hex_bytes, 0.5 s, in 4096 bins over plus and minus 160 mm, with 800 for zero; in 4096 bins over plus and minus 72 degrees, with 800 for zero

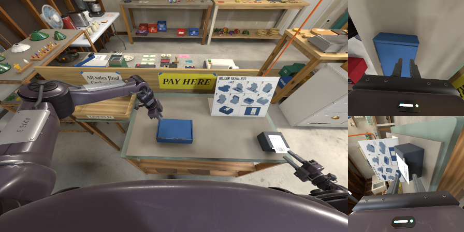R 649 672 192, -23 36 90, -1 93 -37, 36. L -86 620 416, 29 96 -1, 5 0 100, 20. Base. Head 0 55. Camera 774, 0 82 57, 100 0 0

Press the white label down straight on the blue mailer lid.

80980B8EB7F57FF7FFC2F800800800800800800D23800800800800800
